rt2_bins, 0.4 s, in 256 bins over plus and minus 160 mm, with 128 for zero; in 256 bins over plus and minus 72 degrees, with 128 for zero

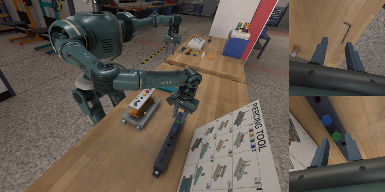R 577 -131 93, 0 0 -100, -97 25 0, 32. L 338 347 200, 0 0 -100, -96 -26 0, 35. Base. Camera 626 -613 549, -35 72 -61, 88 47 6

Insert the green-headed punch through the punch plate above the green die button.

0 129 129 120 128 128 128 181 128 128 128 128 128 128 173 128 128 128
